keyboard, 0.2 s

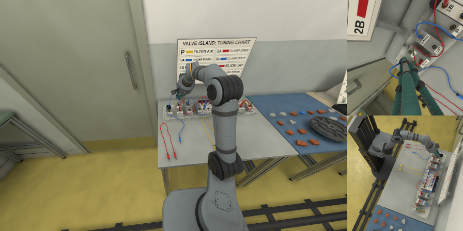R 39 486 698, -19 85 49, 96 26 -9, 14. Base. Head -5 44. Camera 635, 0 69 72, 100 0 0

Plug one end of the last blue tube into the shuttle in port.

> d2 f29 w12 i2 j1 x14
